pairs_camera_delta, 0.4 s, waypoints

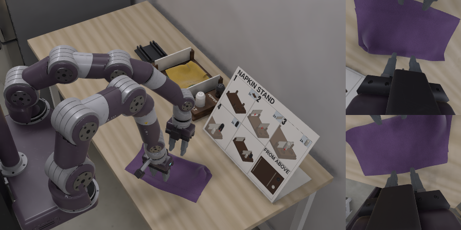R -44 210 1662, 8 58 81, 88 35 -33, 37. L 18 126 1741, -10 79 60, -88 -35 33, 37. Base. Camera 1404, 0 -70 -72

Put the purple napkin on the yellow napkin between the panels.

R: position x=-4 y=+33 z=+34 rotation rx=+1.7 ry=+1.4 rz=+0.4 | L: position x=+0 y=+36 z=+36 rotation rx=-1.4 ry=+0.6 rz=+0.9 | base forward=+0 left=+0 turn_left=+0.0
